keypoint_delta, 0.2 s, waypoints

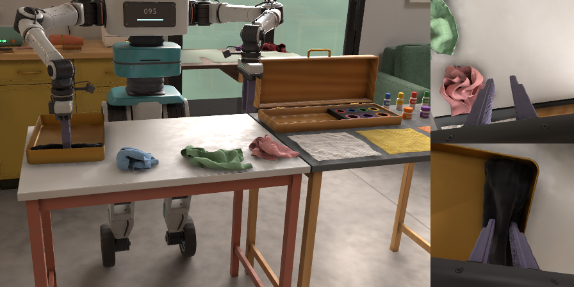R -457 583 1487, 1 100 0, 22 0 -97, 27. L 130 487 1692, 0 100 1, -29 -1 96, 30. Base. Camera 618, 1 35 94, 100 -3 0

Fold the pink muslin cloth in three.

R500495500 L500500500 B500500500
